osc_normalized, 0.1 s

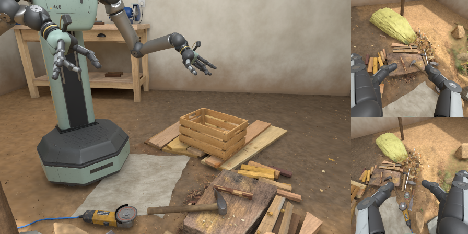R 695 -137 790, 73 33 -59, 42 -91 1, 61, tips 0 -44 145, 23 98 133, 0 35 146, -23 98 133. L 596 459 679, 81 -3 -59, 5 -99 12, 61, tips 0 44 145, 23 -100 131, 0 -35 147, -23 -100 131. Camera 1431 -366 922, -72 57 -39, 62 78 0

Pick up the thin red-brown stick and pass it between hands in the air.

[0.084, -0.008, 0.072, -0.036, 0.015, -0.070, 0.05, 0.000, 0.000, 0.000, 0.000, 0.000, 0.000, 0.000, 0.000, 0.000, 0.000, 0.000, 0.000, 0.138, 0.000, 0.037, -0.017, 0.053, 0.064, 0.04, 0.000, 0.000, 0.000, 0.000, -0.012, -0.007, 0.000, 0.000, 0.000, 0.000, -0.012, -0.007]
